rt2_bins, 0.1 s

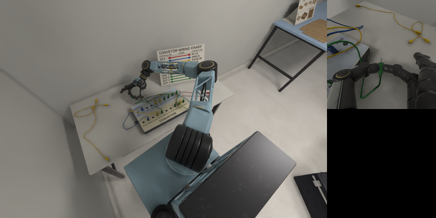R 694 -47 62, -16 75 -64, 95 28 9, 7, tips 0 -17 157, 30 95 176, 0 13 159, -30 118 163. Base. Head -37 58. Camera -4 162 971, 43 -32 -85, -60 -80 0

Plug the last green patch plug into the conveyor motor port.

0 123 128 148 126 127 135 255 128 129 127 128 129 128 128 127 126 128 127 129 128 128 128 128 128
